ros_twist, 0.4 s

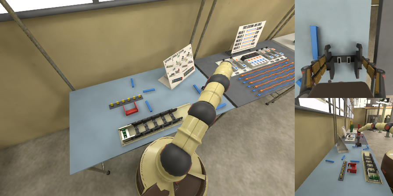R 280 -796 855, 0 0 -100, -25 -97 0, 109. Base. Camera 34 137 1733, 48 -34 -81, -59 -81 0

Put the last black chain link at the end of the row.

twist: {linear: {x: -0.001, y: 0.002, z: 0.030}, angular: {x: 0.00, y: 0.00, z: 0.00}}
gripper: {position: 0.100}
cmd_vel: {linear: {x: 0.000, y: 0.000}, angular: {z: 0.000}}
